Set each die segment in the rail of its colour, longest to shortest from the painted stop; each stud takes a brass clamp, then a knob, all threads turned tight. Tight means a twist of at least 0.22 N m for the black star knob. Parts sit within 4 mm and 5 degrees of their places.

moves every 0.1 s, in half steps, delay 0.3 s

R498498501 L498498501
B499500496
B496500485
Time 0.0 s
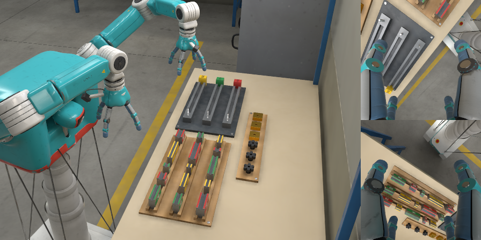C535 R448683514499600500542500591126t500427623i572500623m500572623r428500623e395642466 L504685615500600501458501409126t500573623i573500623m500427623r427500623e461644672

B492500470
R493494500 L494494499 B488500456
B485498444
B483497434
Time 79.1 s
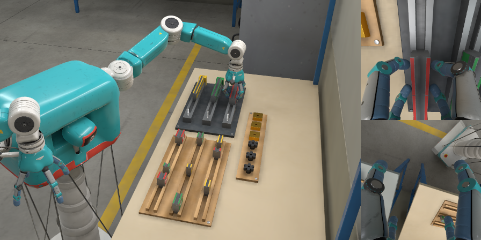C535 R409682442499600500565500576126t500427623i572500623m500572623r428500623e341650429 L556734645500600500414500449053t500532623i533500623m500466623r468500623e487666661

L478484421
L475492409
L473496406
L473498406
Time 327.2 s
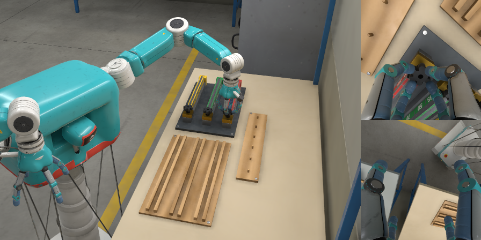C535 R409682442499600500565500576126t500427623i572500623m500572623r428500623e340650429 L546732605499600502442501418024t500518621i522500622m500480623r479500622e495665653

L502502499499610503500
L500502500499608503500e501494494
L500502500498608501500
L500502500498602501500
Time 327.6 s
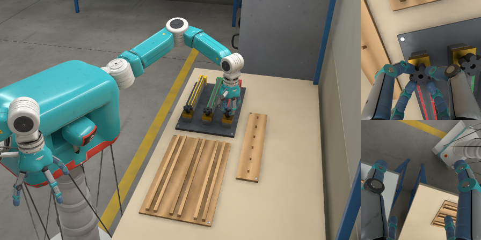C535 R409682442499600500565500576126t500427623i572500623m500572623r428500623e340650429 L546732605499600502401499487024t500518621i522500622m500480623r479500622e495666653

L500502500500564500500
hold
hold
L500500500501500502500
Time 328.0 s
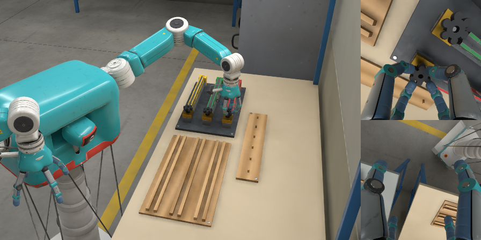C535 R409682442499600500565500576126t500427623i572500623m500572623r428500623e341650429 L546732605499600502415499552024t500518621i522500622m500480623r479500622e494665653

hold
hold
L500500500500496500500i463500474
L500498500500492500500t500484491i471500483m500526483r528500483
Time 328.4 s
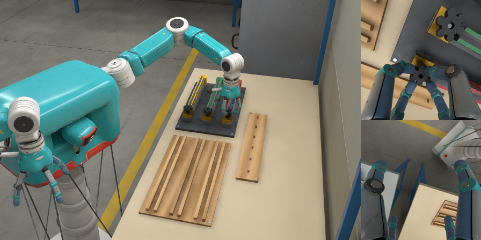C535 R409682442499600500565500576126t500427623i572500623m500572623r428500623e341650429 L546732605499600502416498554024t500518621i522500622m500480623r479500622e495665653

L500498500500490500500t500499498i491500495m500507495r509500495
L500496500500488500500t500511501i506500500m500491500r493500500
L500496500500478500500t500513502i509500501m500489501r490500501
L500496500500462500500t500512503i510500502m500487502r489500502
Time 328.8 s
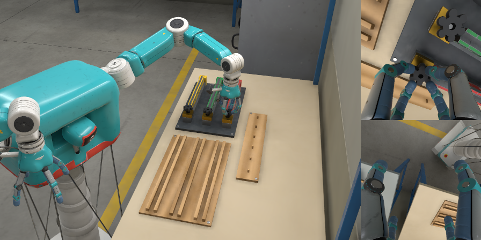C535 R409682442499600500565500576126t500427623i572500623m500572623r428500623e341650429 L546732605499600502414498550024t500518621i522500622m500480622r479500622e495665653

L498496501502432499500t500505501i506500501m500493501r494500501
L498496501502406499500i502500500m500498500
L498498501501396497500
L500498500501392497500r501500500
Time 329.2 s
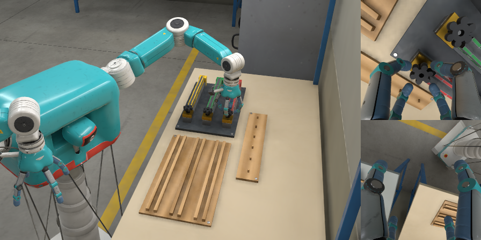C535 R409682442499600500565500576126t500427623i572500623m500572623r428500623e341650429 L546731605499600502402498520048t500531623i530500623m500470623r469500623e495665653

L498498501500392500500
L498498501500392500500
L500496500502392499500
L498496501502392499500
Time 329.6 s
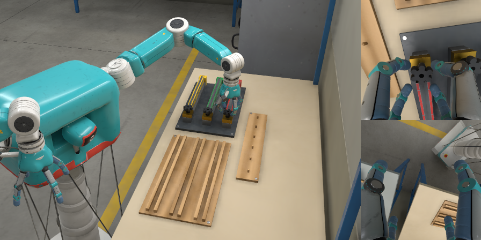C535 R409682442499600500565500576126t500427623i572500623m500572623r428500623e341650429 L546731604499600502418500443048t500531623i531500623m500469623r470500623e495665653

L498498501502392499500
L498498501501392497500
L500498500501390497500e499494498
L498498501502390499500
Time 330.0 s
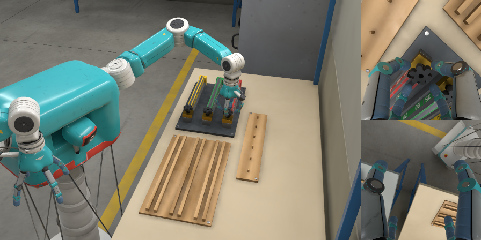C535 R409682442499600500565500576126t500427623i572500623m500572623r428500623e341650429 L546731605498600502486502401048t500531623i531500623m500469623r470500623e495665653

L500496500502392499500
L499498503502392499500
L498498501501392497500
L498498501502392499500
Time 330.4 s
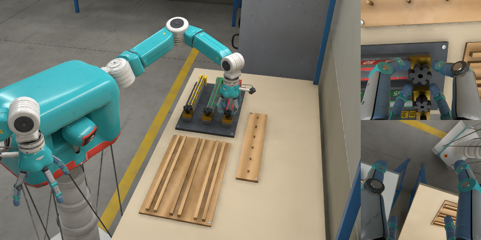C535 R409682442499600500565500576126t500427623i572500623m500572623r428500623e340650429 L546731604499600502563502423048t500531623i531500623m500469623r470500623e495665652

L498498501502392499500
L500496500501392497500
L500496500501392497500
L498498501500392500500
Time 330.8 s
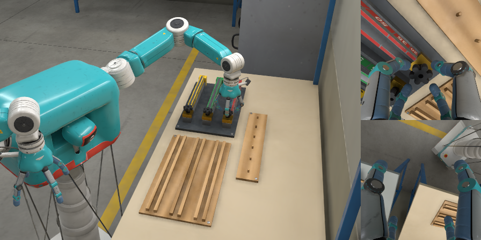C535 R409682442499600500565500576126t500427623i572500623m500572623r428500623e340650429 L546731605499600502600501494048t500531623i531500623m500469623r470500623e495665653

L498498501500392500500
L500498500502392499500e501496497
L498498501502392499500
L500496500501392497500
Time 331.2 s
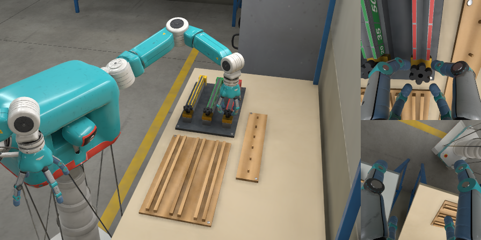C535 R409682442499600500565500576126t500427623i572500623m500572623r428500623e340650429 L546731604499600502572500569048t500531623i531500623m500469623r470500623e495665653

L498498501502390499500
L498498501500396500500
L498502501500422500500
L498504501500452500500
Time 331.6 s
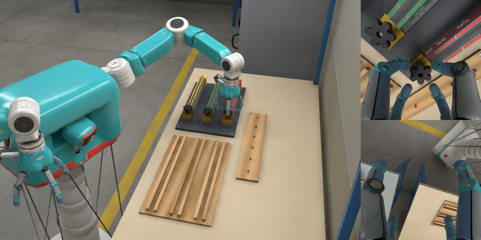C535 R409682442499600500565500576126t500427623i572500623m500572623r428500623e340650429 L546731604499600502498498600048t500531623i531500623m500469623r470500623e495665653

L500502500500476500500
hold
hold
hold
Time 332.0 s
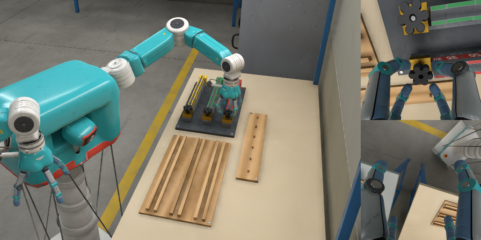C535 R409682442499600500565500576126t500427623i572500623m500572623r428500623e340650429 L546732604499600502457498590048t500531623i531500623m500469623r470500623e495665653

L498498501500504500500t500496500i495500500m500505500r505500500
L498500501502508499500
L498500501500510500500t500496500r505500500
L498498501500514500500t500496500i495500500m500505500r505500500
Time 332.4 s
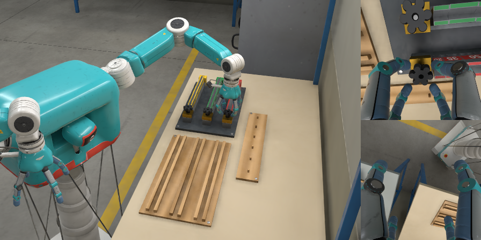C535 R409682442499600500565500576126t500427623i572500623m500572623r428500623e340650429 L546732604499600502458498591046t500530623i530500623m500470623r471500623e495665652

L498496501500536500500t500496500i495500500m500505500r505500500
L498496501500564500500t500496500i495500500r501500500
L498498501498586501500t500499500i498500500m500501500r503500499
L498498501498600501500t500489496i483500493m500516493r518500492
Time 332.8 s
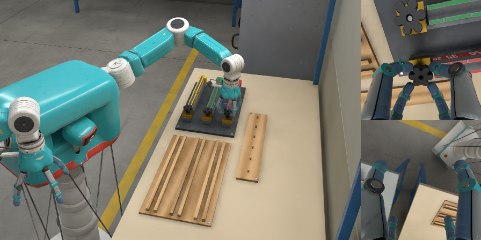C535 R409682442499600500565500576126t500427623i572500623m500572623r428500623e340650429 L546732604499600502473498596036t500525623i525500623m500476623r475500624e495665653

L501498502498608501500t500481490i472500484m500527484r530500483
L501498502498610501500t500480489i470500482m500528483r531500482
L499498503498608501500t500481490i470500482m500528484r531500482
L499498503500608500500t500481490i466500478m500530482r533500479
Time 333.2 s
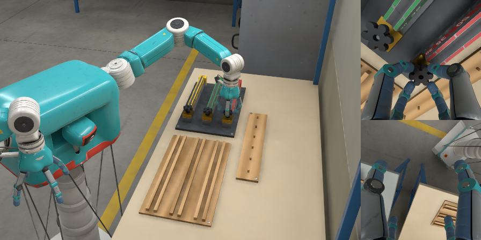C535 R409682442499600500565500576126t500427623i572500623m500572623r428500623e340650429 L546732604499600502544499590030t500522622i523500623m500479622r477500623e495665653

L499500503500608500500t500484492i468500480m500528483r531500481
L499500503498608501500
L501500502499608503500t500483491i467500479m500529482r532500480
L501500502499608503500
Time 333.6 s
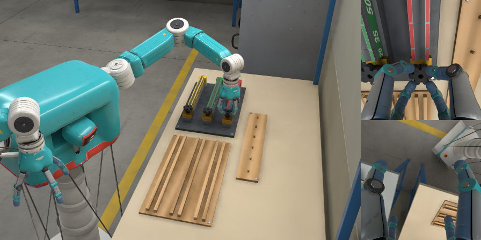C535 R409683442499600500565500576126t500427623i572500623m500572623r428500623e340650429 L546732604499600502596500529026t500519621i523500623m500480622r479500622e495666653

L501500502498610501500
L501500502498610501500e499494498
L503500501498608501500
L503500501498608501500
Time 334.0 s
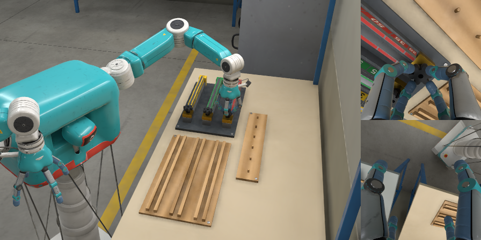C535 R409682442499600500565500576126t500427623i572500623m500572623r428500623e340650429 L545732604499600502586502449026t500519621i523500623m500480622r479500622e495666653

L503500501498608501500t500486493i470499481m500526484r528499483
L502500499498608501500i470499482m501525485r527499484
L502500499498608501500t500487494i472499483m501524486r526499485
L502500499498610501500t500492497i477499488m501518491r520499490
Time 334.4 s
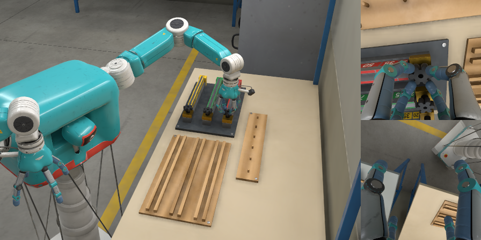C535 R409682442499600500565500576126t500427623i572500623m500572623r428500623e340650429 L545732605499600502521502402026t500519621i523500623m500480622r479500622e495666653

L501500497498610501500t500496499i483499492m501512495r514499494
L501500497498608501500t500501501i490499496m501505498r507499498
L501502497498608501500i490499496m501504498r506499498
L499502498498610501500t500499499i493500497
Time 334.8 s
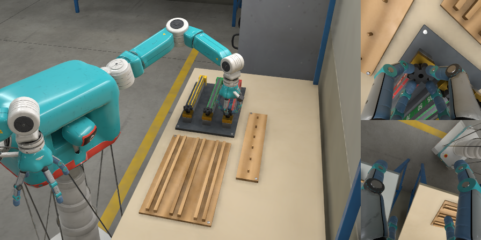C535 R409682442499600500565500576126t500427623i572500623m500572623r428500623e340650429 L546732605499600502442501418026t500520621i523500623m500480622r479500622e495666653

L499502498498610501500
L499502498498608501500
L497502499498608501500
L497502499501602502500e499496498
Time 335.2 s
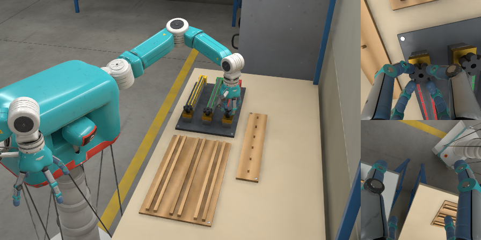C535 R409683442499600500565500576126t500427623i572500623m500572623r428500623e340650429 L546732605499600502401499487027t500520621i522500622m500480622r479500623e495666653

L497502499501564502500
hold
hold
L498502501500500500500
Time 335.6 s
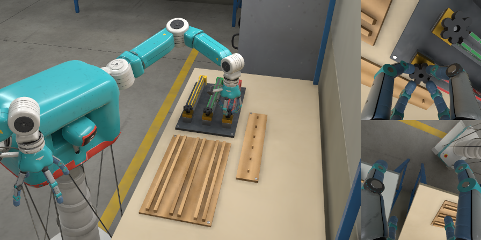C535 R409683442499600500565500576126t500427623i572500623m500572623r428500623e340650429 L546732605499600502415498552027t500520621i522500622m500480622r479500623e495666653

Li495500498m500503499r505500498
L498502501498496501500t500499500i498500500m500501500r502500500
L498500501498492501500t500501500i501500500m500499500r499500500
L498498501500490500500t500502500i502500500m500498500r498500500
L497498499500488500500t500504500i504500500m500496500r496500500
L498496501500478500500t500505500i505500500m500495500r495500500
